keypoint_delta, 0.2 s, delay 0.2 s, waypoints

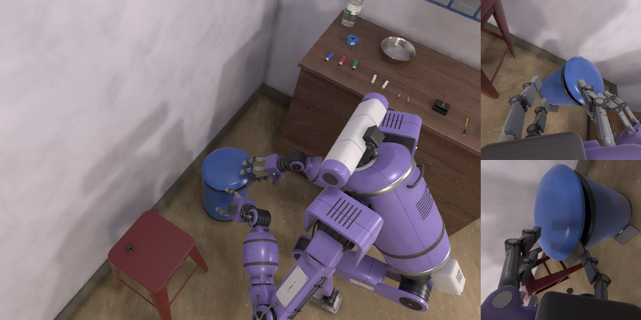R 161 1436 837, -75 65 9, 63 75 -20, 88. L 53 1358 658, -44 67 60, 15 -60 79, 70. Camera 1853, 7 84 53, 100 -8 0

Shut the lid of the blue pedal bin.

R501512499503500497496495501 L500501499501499501500499502
